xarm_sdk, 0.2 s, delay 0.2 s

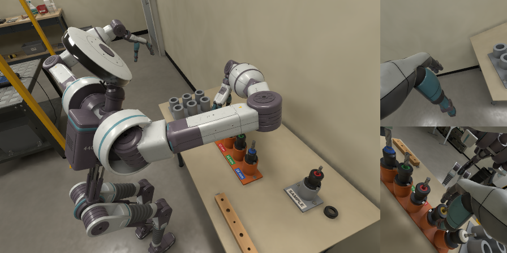R 635 -137 164, 0 1 -100, -100 -2 0, 55, tips 22 20 153, 34 96 155, 9 96 154. L 603 587 329, 0 0 -100, -100 0 0, 119, tips 22 14 152, 30 -130 154, 6 -130 154. Camera -47 -740 916, 44 59 -68, 74 -66 -10
right.set_servo_cartesian([635.2, -137.3, 164.4, 180.0, 0.5, -88.8])
right.set_gripper_position(393)
right.move_thumb(21.6, 20.3, 153.0)
right.move_index(33.7, 95.7, 155.0)
right.move_middle(8.8, 95.7, 154.4)
left.set_servo_cartesian([602.8, 587.4, 329.4, 179.9, 0.0, -90.0])
left.set_gripper_position(850)
left.move_thumb(21.6, 13.5, 151.9)
left.move_index(29.9, -129.7, 153.6)
left.move_middle(5.8, -130.2, 154.5)

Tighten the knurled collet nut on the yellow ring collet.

right.set_servo_cartesian([635.9, -137.7, 164.2, 180.2, 0.0, -88.6])
right.set_gripper_position(377)
right.move_thumb(21.5, 21.9, 153.0)
right.move_index(33.7, 92.6, 155.0)
right.move_middle(8.8, 93.7, 154.5)
left.set_servo_cartesian([602.8, 587.0, 330.0, 180.0, 0.0, -90.0])
